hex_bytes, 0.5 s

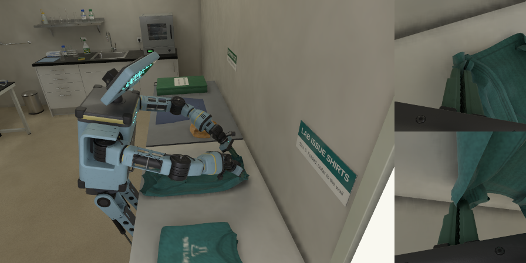R 230 960 1139, 55 77 30, -59 11 80, 2. L 221 959 1341, 61 77 -21, -43 10 -90, 3. Base. Camera 1042, -2 50 87, 100 3 0

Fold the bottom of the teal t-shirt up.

8048037D77FF80A7E0FFF7FF80E7E57F57EF820FB4800800800
